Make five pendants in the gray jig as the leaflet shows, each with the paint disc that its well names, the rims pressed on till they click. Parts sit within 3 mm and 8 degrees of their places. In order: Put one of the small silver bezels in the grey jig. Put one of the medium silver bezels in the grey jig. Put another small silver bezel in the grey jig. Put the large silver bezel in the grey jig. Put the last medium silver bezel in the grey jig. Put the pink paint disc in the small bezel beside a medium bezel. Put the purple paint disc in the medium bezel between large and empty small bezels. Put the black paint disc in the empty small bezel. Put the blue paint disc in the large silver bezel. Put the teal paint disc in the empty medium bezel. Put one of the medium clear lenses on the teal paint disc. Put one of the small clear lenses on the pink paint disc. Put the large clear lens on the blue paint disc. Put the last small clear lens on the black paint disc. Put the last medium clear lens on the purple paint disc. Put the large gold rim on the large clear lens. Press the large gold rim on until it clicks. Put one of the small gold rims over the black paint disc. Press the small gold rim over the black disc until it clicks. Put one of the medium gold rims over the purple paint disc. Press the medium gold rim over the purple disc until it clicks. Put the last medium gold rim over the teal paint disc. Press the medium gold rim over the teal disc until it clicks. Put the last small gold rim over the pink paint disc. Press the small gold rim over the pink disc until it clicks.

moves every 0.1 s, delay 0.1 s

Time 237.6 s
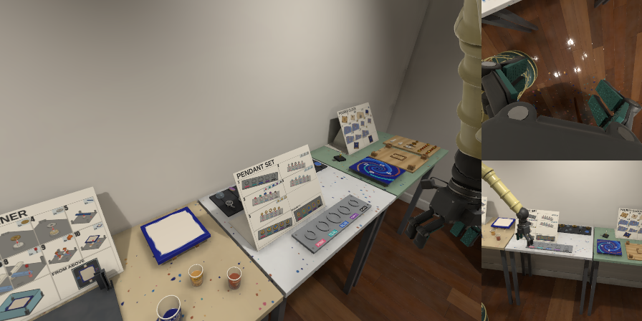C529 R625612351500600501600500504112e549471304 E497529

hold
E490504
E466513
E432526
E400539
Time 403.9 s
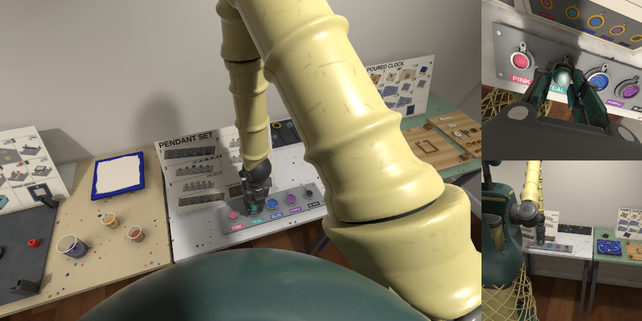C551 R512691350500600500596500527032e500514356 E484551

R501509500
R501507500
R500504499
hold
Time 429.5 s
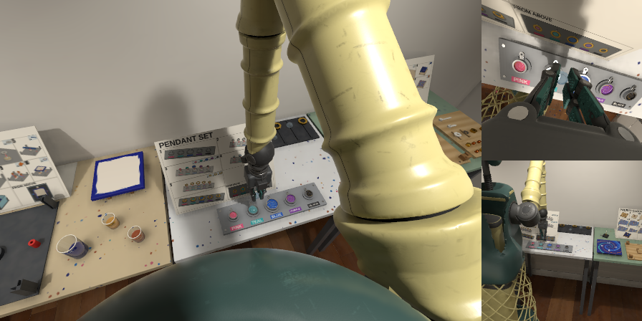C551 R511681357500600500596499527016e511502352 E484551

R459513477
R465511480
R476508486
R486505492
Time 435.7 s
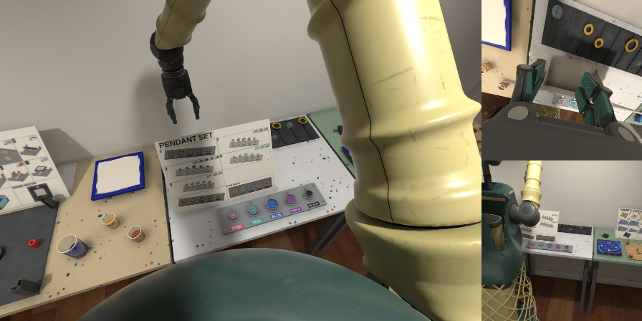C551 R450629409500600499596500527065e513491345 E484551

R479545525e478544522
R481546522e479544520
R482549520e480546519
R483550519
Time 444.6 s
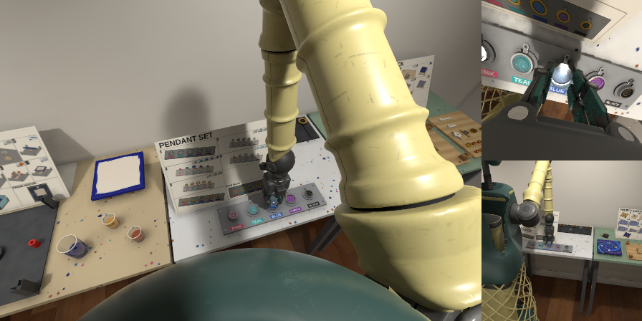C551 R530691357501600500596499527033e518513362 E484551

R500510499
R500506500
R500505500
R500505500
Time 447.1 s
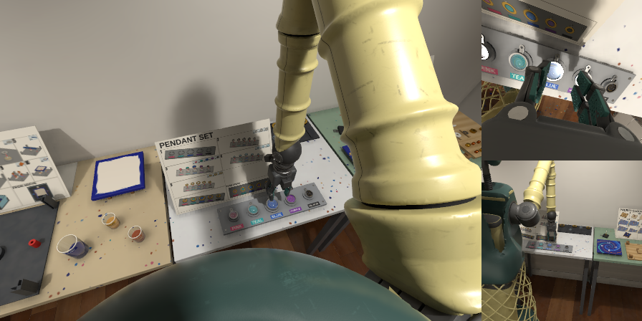C551 R536681363501600500596499527049e528504359 E484551

R534484540
R530489543
R526492546
R518498551
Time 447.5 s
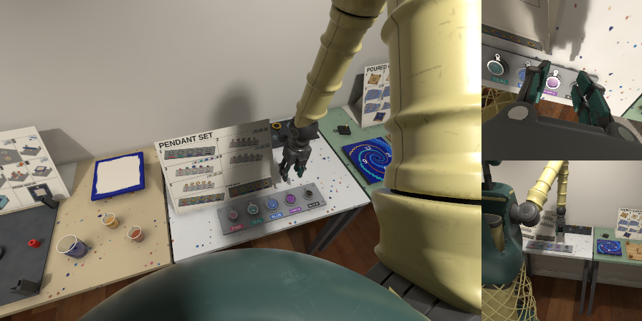C551 R550675380500600500596500527049e555498357 E484551

R510504552
R501508554e522523512
R495509554501501500500e515526514
R491510553e508528515
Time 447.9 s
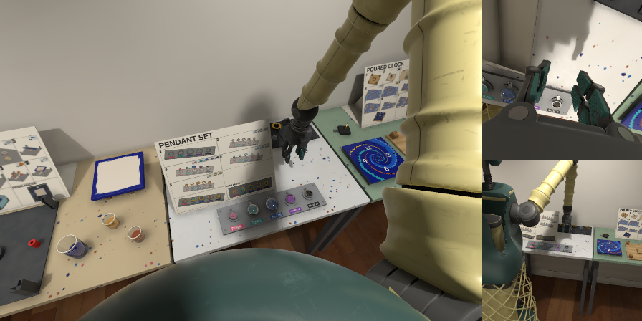C551 R553677405500600499596500527049e572508362 E484551

R489510552e503530516
R487511552e500531516
R487512553
R487515551
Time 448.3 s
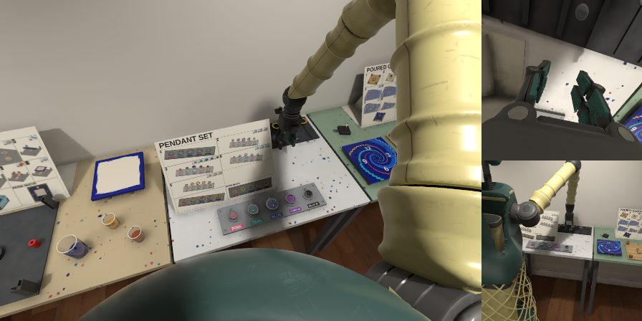C551 R550681425500600499596500526049e574518367 E484551

R487516549
R488517543
R489515536
R492512524
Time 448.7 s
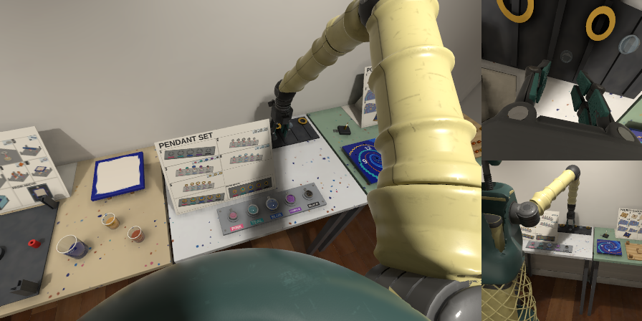C551 R546688445500600499596500526049e571534374 E484551

R495507514
R498503505
hold
hold
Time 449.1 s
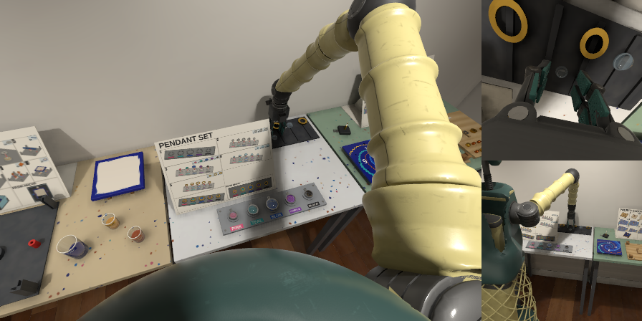C551 R544691451500600500596500527049e569542376 E484551

R499500500
hold
hold
hold
R500503500500500500477
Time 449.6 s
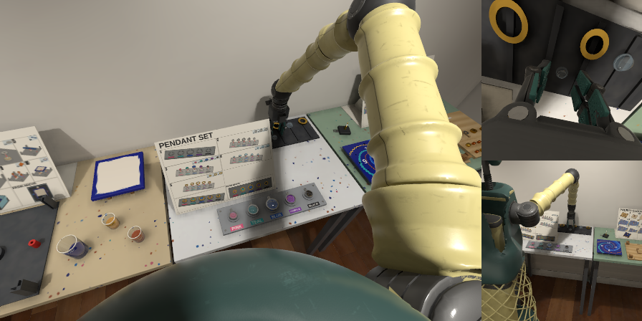C551 R544691451500600500596500527049e568542376 E484551

R500507501
R500509501
R500508500
R499508500
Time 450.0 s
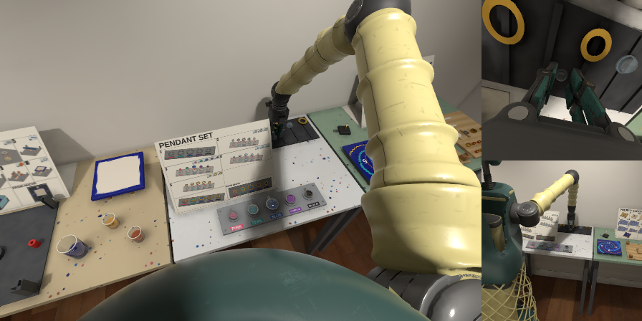C551 R544694451500600500596500527026e568544377 E484551

R499507499
R499506499
R500504500
R500502500
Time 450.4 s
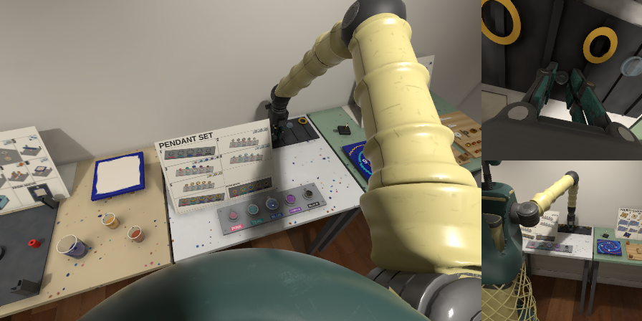C551 R544698451500600500596500527026e568547378 E484551

hold
R499499500500500500486
hold
hold
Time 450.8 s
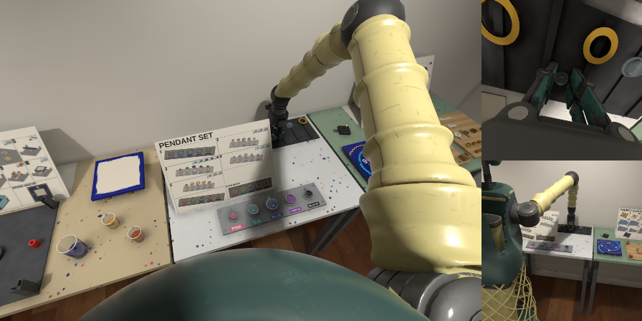C551 R544698451500600500596500527022e568547378 E484551

R500500499
hold
R500500499500500500493
R500500500500500500504
hold
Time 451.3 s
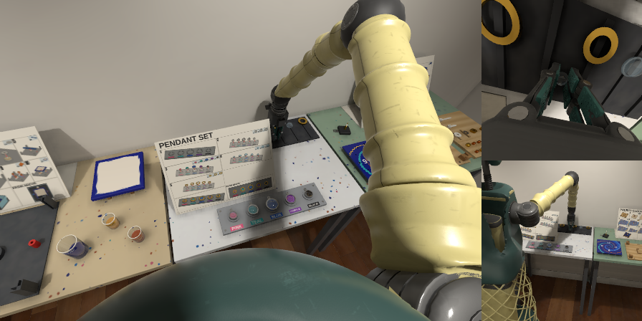C551 R544698451500600500596500527018e568547378 E484551

hold
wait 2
R499494500e504497499
R500487499
R502477494
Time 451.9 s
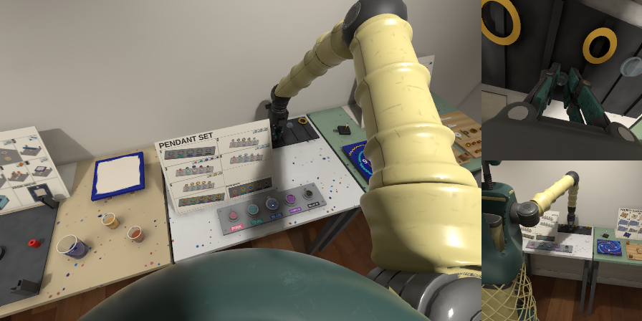C551 R544695451500600500596500527018e569545377 E484551

R504471486
R508476471
R514488455
R517497447
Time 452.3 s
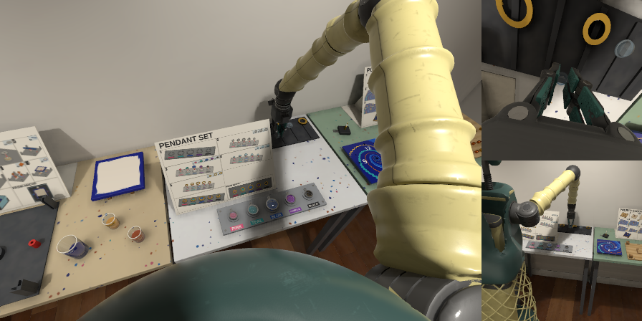C551 R547687443500600501596500527018e571535374 E484551

R517499446
R516499447e507476488
R516499447e505478489
R516500446e500479490
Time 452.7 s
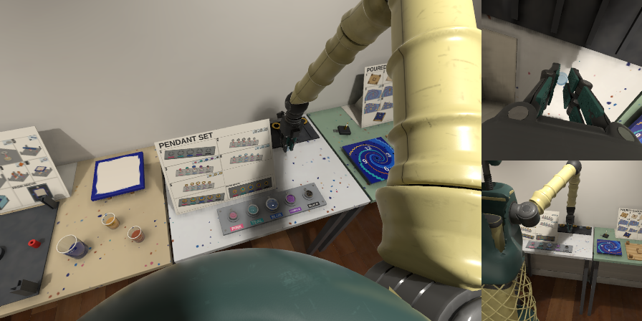C551 R555686417500600501596500527018e575520367 E484551

R516500446e496480491
R516500446e494483492
R516500446
R516500447
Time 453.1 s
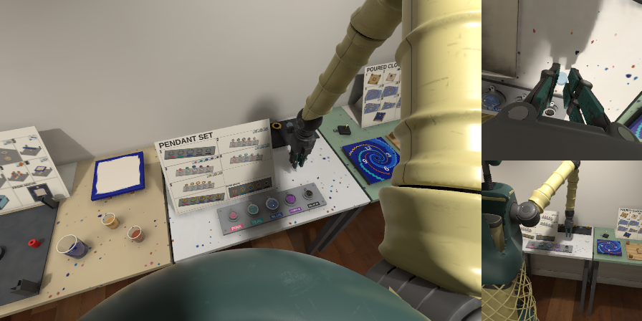C551 R561686396500600501596500526018e573513364 E484551

R516500448
R514501453
R512502460
R508503472
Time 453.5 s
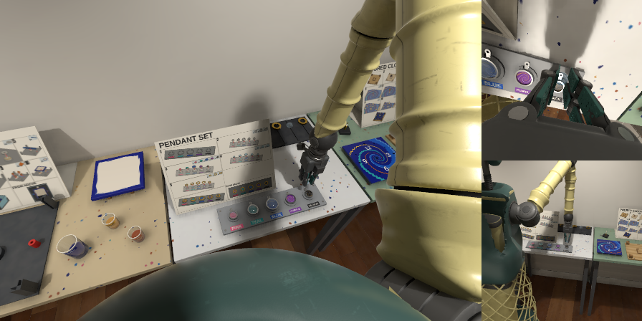C551 R567686375500600501596500527018e567508363 E484551

R505503483
R502502492
hold
hold
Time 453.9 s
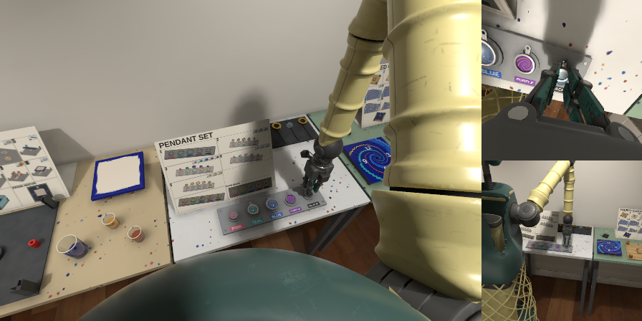C551 R569687369500600500596500527018e564509363 E484551

R500500500500499500500
hold
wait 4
R501504499
R502508498
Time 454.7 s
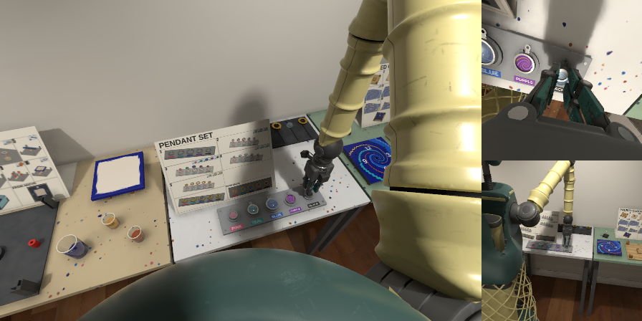C551 R569687369500600500596500527018e564509363 E484551

R501511498
R500512500
R499510500
R499506500
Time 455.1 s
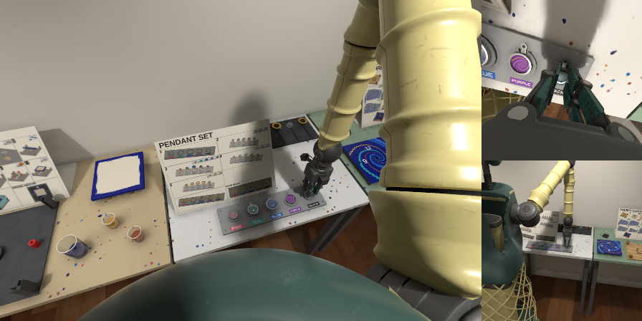C551 R569693369500600500596500527018e562514367 E484551

R500504499
R500505499
hold
hold
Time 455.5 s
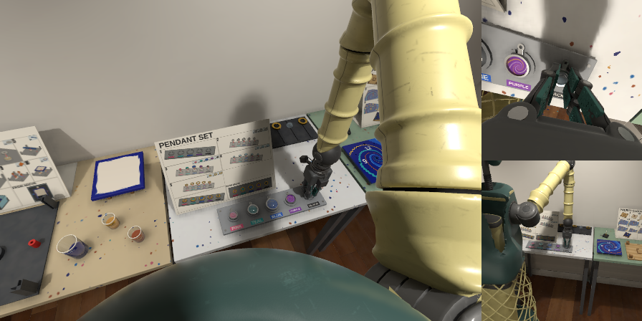C551 R569695369500600500596500527018e561516368 E484551

hold
hold
R500500500
hold
hold
